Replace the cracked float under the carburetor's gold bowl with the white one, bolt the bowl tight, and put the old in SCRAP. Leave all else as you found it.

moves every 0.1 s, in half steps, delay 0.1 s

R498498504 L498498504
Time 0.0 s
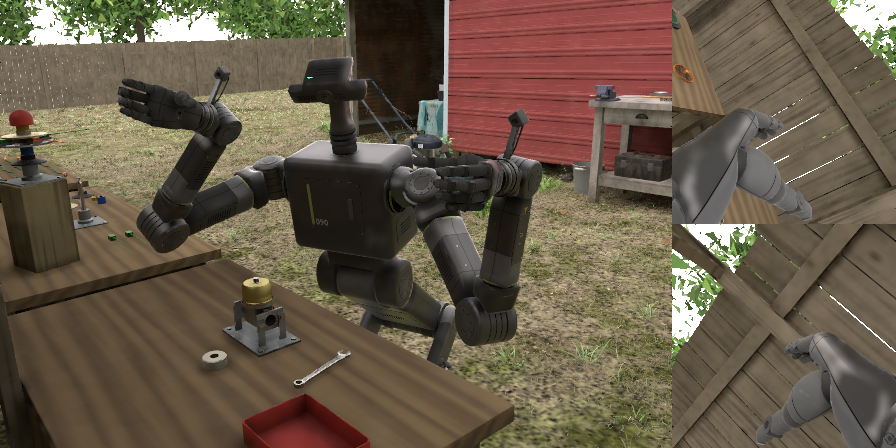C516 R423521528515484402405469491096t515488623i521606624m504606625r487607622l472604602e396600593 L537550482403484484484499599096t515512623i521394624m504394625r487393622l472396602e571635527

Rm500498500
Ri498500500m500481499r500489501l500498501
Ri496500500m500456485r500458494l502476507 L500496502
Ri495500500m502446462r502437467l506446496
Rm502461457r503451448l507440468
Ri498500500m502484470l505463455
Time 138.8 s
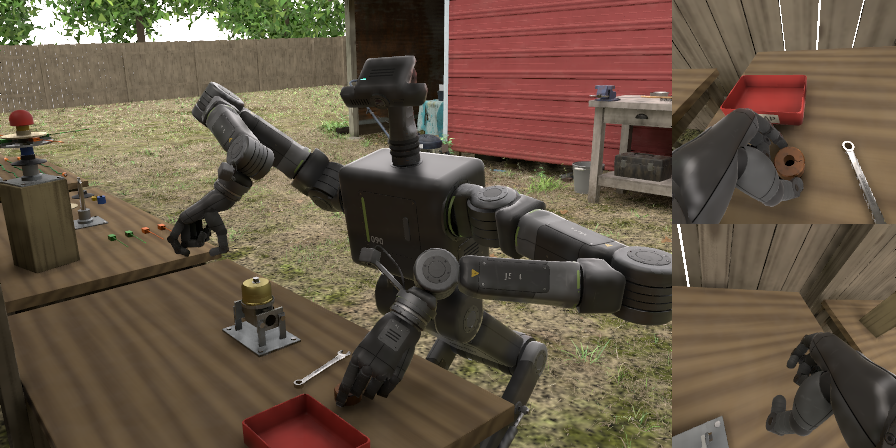C516 R429600534499597477400501508024t517520606i516574607m506543574r490540566l479540559e430537617 L502629456457588519541500591030t515486624i515427625m507455563r490457556l478458551e612592461

R436496549466464499500e485636650 L500444502t499500500m500501509r500500505l500501504
R453496536476474500500e498610606 L500448502r500500503l500501503
R475496520486486499500e504564552 L500466500t500499500m500499504r500500502
Re502530524 Lr500500502l500500502
R498498500 Lr500500502l500500502
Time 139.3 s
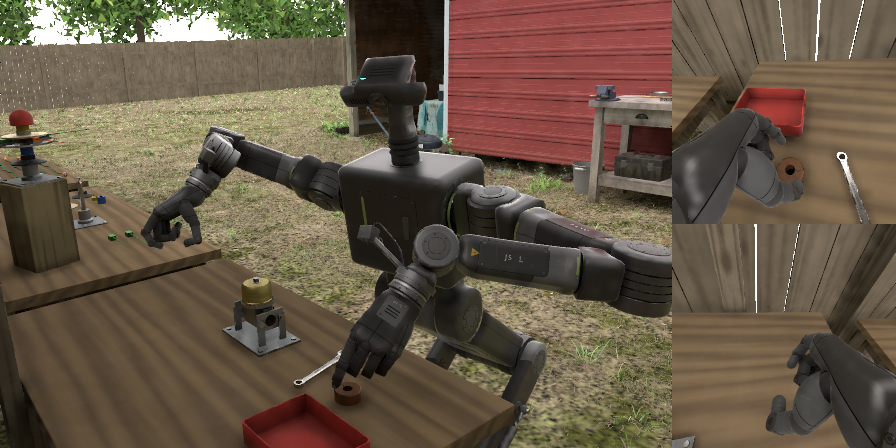C516 R415599544508589455402500482024t517520606i516574607m506543574r490540566l479540559e426564649 L502619456457588519541500591035t515488624i515419625m507457573r490459562l478461556e612589461

R500498500 L502498500r500500502
Ll500500502
Lr500501501
Lr500501501
R502498498 L502498500
R504498498 Lr500500501l501501501
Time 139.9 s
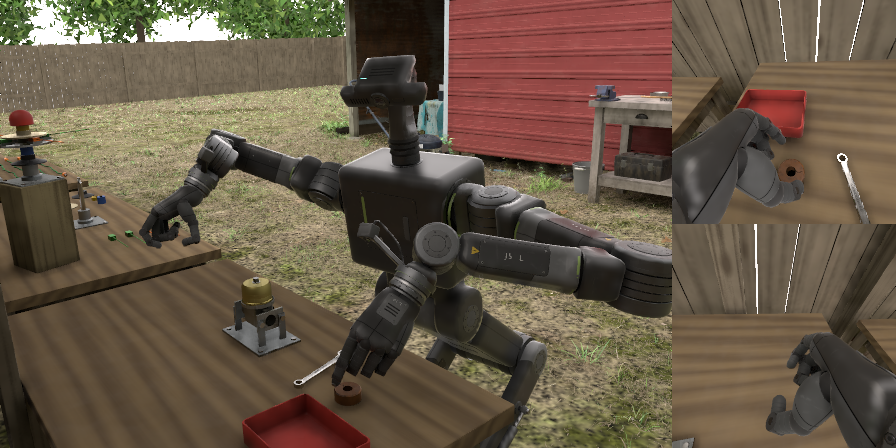C516 R415599544508588454402500482024t517520606i516574607m506543574r490540566l479540559e426565649 L502619456457588519541500591036t515488624i515419625m507456574r490460565l478460559e611589461

hold
R502498500
L502498502
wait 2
Lt500503501i500495501
Lt500511501i500486501
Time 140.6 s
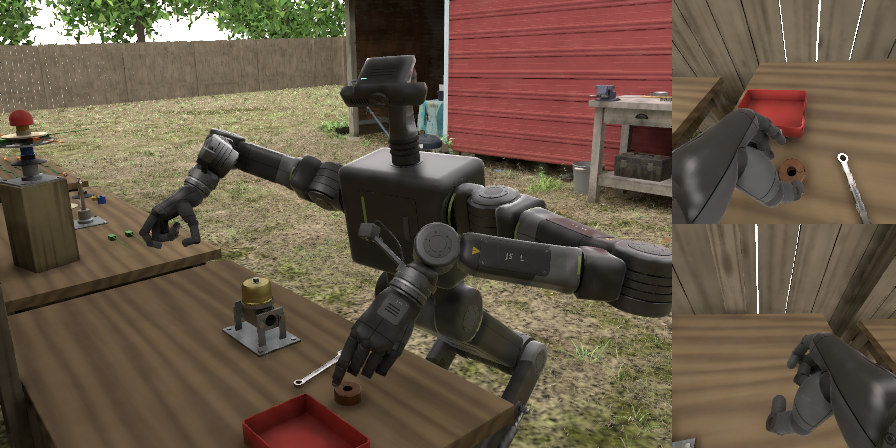C516 R415599543508588454402500482024t517520606i516574607m506543574r490540566l479540559e426564649 L502619455457588519541500591036t515488624i515419625m507456574r490460566l479461560e612589461

Lt500519500i500482500
Lt500519498i500483497
Lt500513497
Lt500506498
hold
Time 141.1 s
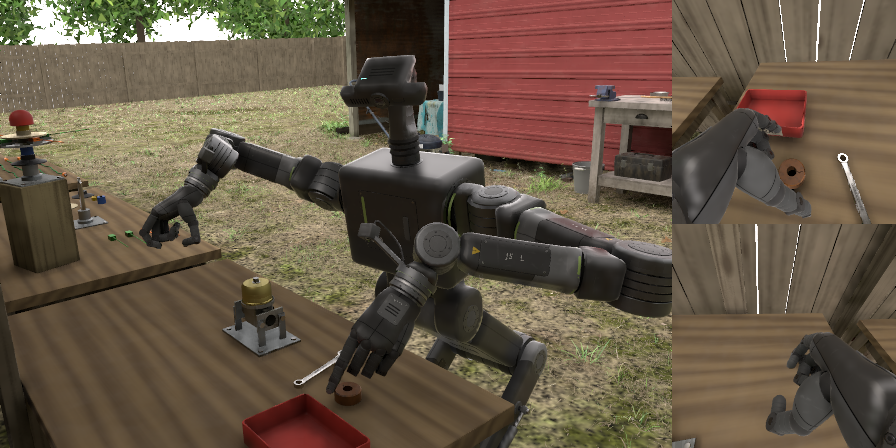C516 R415599543508588454402500482024t517520606i516574607m506543574r490540566l479540559e426564649 L502619455457588519541500591070t515511623i515396624m507456574r490460566l479461560e612589461

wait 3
L502486502t500496501i500503501
L500472502500504498500t500487502i500513502
L497462508493518492500t500485501i500518497
L489464517485538483500t500486495i500514494
L484478529474562470500t500488489i500511486
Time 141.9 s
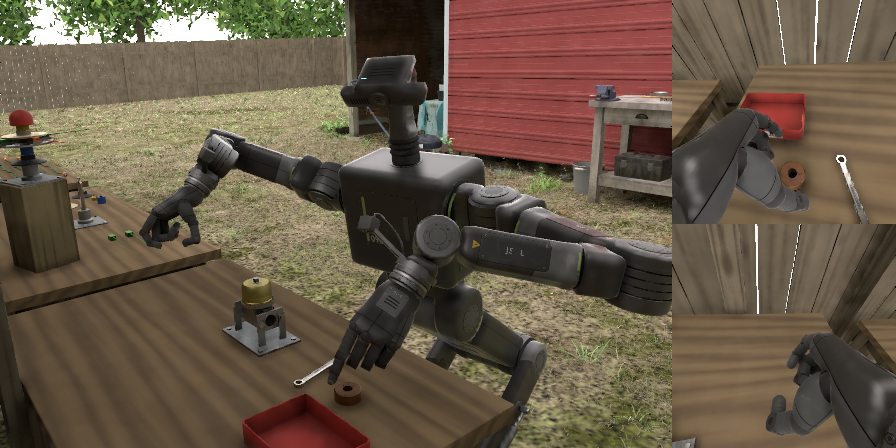C516 R415599543508588454402500482024t517520606i516574607m506543574r490540566l479540559e426564649 L502616456458588520542500591059t515504624i515404625m507456574r490460566l479461560e611588460

L479490538467580462500t501488483i501511486
L477502544465590463500t501490487i502510490
L478506548467596468500t501489493i502510497
L478512552474600476500t501490498i501506500
L478516556479604484500t501490499i500505500
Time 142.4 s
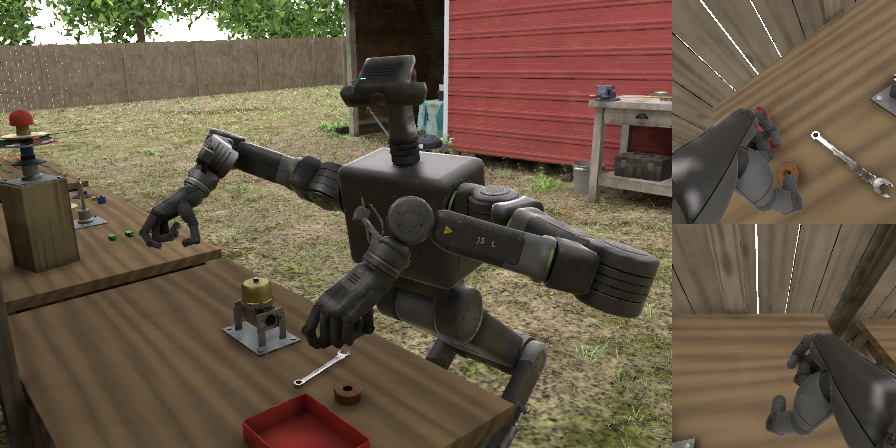C516 R415599543508588454402500482024t517520606i516574607m506543574r490540566l479540559e426564649 L499614464495599511589499546025t516482607i517427608m507456574r490460566l479461560e598586455

L479522560487606491500t500497500i500501499
R502498502 L479524560494604498500t499503499i500503498m500500499r500500499l500500499
L482532554498596500500t500503500i500502500m500500501r499500500e453522494
L485540545500584502500t500498500i500503501e456524497
L492544527500560502500e470522498
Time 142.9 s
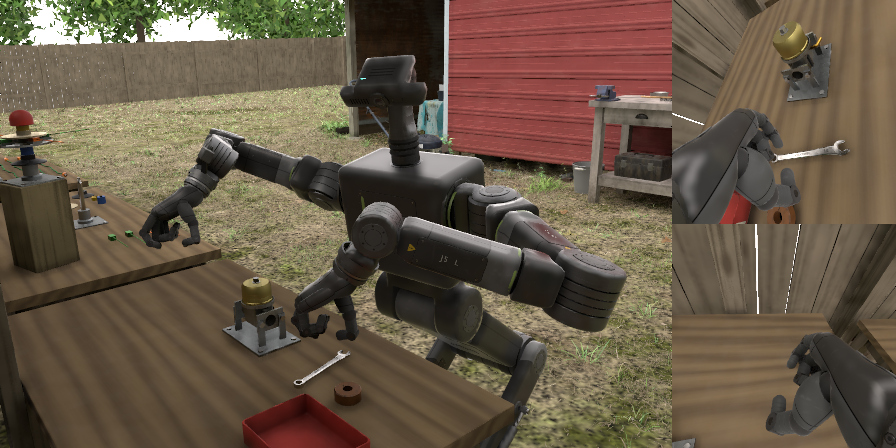C516 R415599543508588454402500482024t517520606i516574607m506543574r490540566l479540559e426564649 L494619477506600499593494465017t516477606i517433607m507456573r490460566l479461559e586590453

L499542512500536502500t501496500i500501500
L502528502t500499499i500503499m500500499
L502510500500504500500t500499500i500500499m499500500
Li500501500
Li500499500
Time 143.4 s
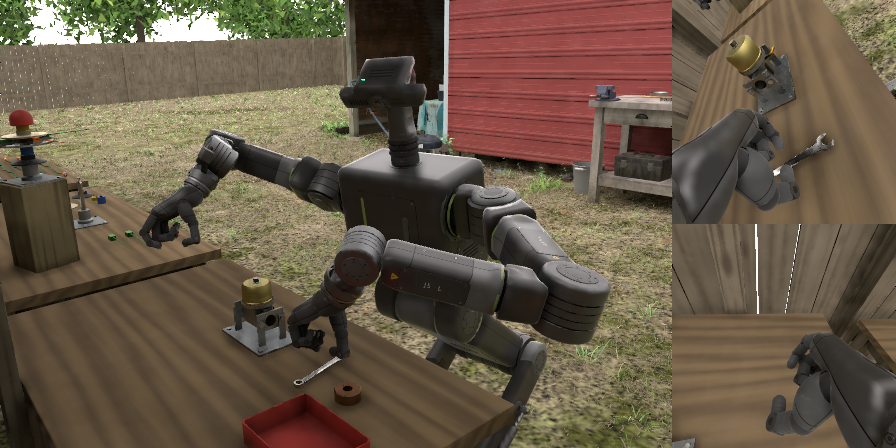C516 R415599543508588454402500482024t517520606i516574607m506543574r490540566l479540559e426565649 L493627480505600497579494439012t517472606i518435607m506456574r490460566l479461559e582594453

L502498502
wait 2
L506514500498502500500
L508532499
L508540499498502502500
L504532502
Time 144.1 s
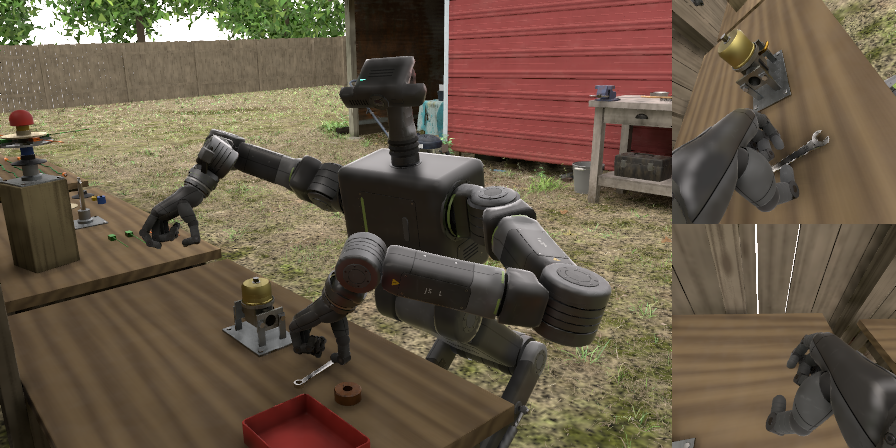C516 R415599544509588454402500482024t517520606i516574607m506543574r490540566l479540559e426565649 L493631480505600496579494439012t517472606i518435607m506456574r490460566l479461559e583595453

L502518502
hold
hold
Lt501497500i500501502
Lt501495500i500503502
Li500503501
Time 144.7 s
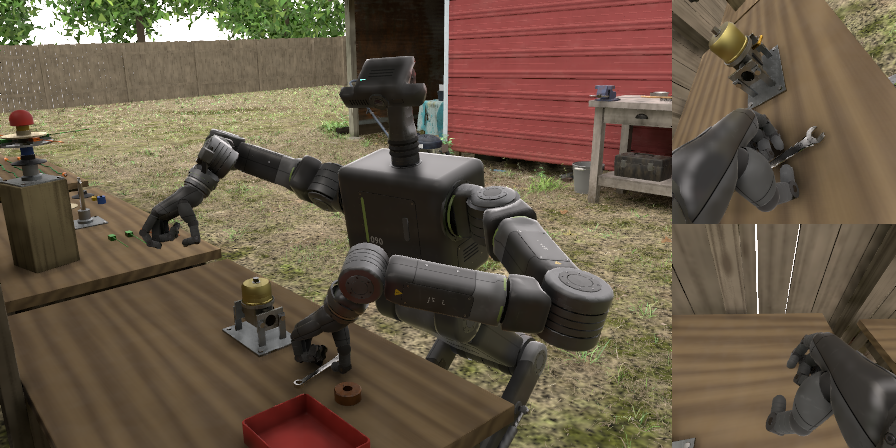C516 R415599544509588454402500482024t517520606i516574607m506543574r490540566l479540559e426565649 L493634480504600496579495439011t517472606i518436606m506456574r490460566l479461559e584597454

Lt500497500i500504501
Lt500498500i501504501
Lt500498500i501504501
Lt500498500i500505501
Lt500498500i500505500
